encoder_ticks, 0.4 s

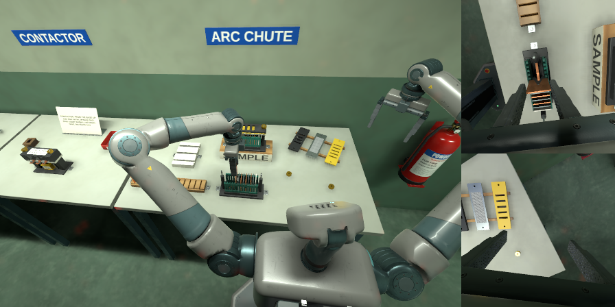R joints 135 43 -112 78 -61 106 -111, 602 -360 277, 0 0 -100, -58 -81 0, 128. L joints -24 136 44 122 131 -76 -35, 440 261 173, 0 0 -100, 100 0 0, 50. Torso joints 566. Base. Camera -168 157 923, 67 13 -73, 13 -99 -6
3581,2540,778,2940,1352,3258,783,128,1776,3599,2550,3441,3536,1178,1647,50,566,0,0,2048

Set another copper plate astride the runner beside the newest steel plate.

3581,2540,778,2940,1352,3258,783,128,1739,3595,2523,3490,3479,1243,1680,40,566,0,0,2048
